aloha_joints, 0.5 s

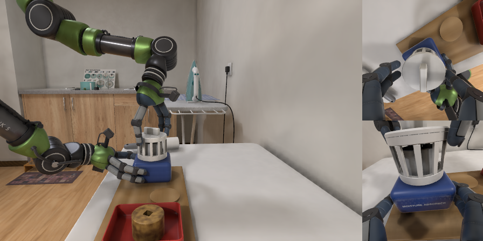R joints -41 5 35 22 38 86, 506 -32 781, 93 -24 -30, -25 -97 0, 99, tips 0 -57 146, 12 59 147, -12 59 147. L joints -24 30 50 34 -98 64, 538 -40 875, 2 3 -100, -76 -65 -4, 88, tips 0 53 145, 12 -52 147, -12 -52 147. Torso joints 760. Base. Camera 428 -627 1028, 31 93 -19, 95 -32 0
[-0.416, 0.522, 0.881, 0.585, -1.707, 1.112, 0.70, 0.000, 0.053, 0.145, 0.012, -0.052, 0.147, -0.012, -0.052, 0.147, -0.712, 0.089, 0.619, 0.387, 0.666, 1.508, 0.79, 0.000, -0.057, 0.146, 0.012, 0.059, 0.147, -0.012, 0.059, 0.147, 0.760, 0.000, 0.000, 0.000]

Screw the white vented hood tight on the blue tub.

[-0.403, 0.449, 1.000, 0.651, -1.577, 1.373, 0.70, 0.000, 0.053, 0.145, 0.012, -0.052, 0.146, -0.012, -0.052, 0.147, -0.712, 0.090, 0.617, 0.386, 0.666, 1.510, 0.67, 0.000, -0.031, 0.146, 0.012, 0.036, 0.148, -0.012, 0.038, 0.148, 0.760, 0.000, 0.000, 0.000]
